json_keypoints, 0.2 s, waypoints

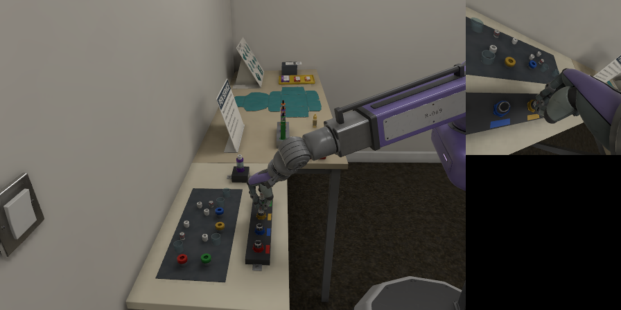R 625 197 60, -3 -1 -100, 90 -44 -2, 6, tips 15 35 122, 24 54 121, 6 58 122, -8 29 64, -17 31 56. Base. Camera 423 1030 671, 28 -84 -46, -96 -29 -6
{"arm": {"points": [628.1, 199.2, 179.6, 613.2, 203.1, 59.9, 636.3, 191.8, 59.4], "thumb": [14.6, 35.4, 121.9], "index": [23.8, 54.3, 121.0], "middle": [5.9, 57.9, 122.0], "ring": [-7.5, 28.9, 64.3], "little": [-16.6, 30.9, 56.4]}, "base": [0.0, 0.0, 0.000]}

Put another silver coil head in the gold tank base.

{"arm": {"points": [628.2, 199.2, 179.2, 613.1, 203.1, 59.5, 636.4, 191.7, 59.0], "thumb": [13.7, 35.8, 121.8], "index": [23.4, 54.5, 121.0], "middle": [5.6, 57.7, 121.8], "ring": [-7.8, 29.3, 63.0], "little": [-16.5, 31.0, 57.6]}, "base": [0.1, -0.1, 0.000]}
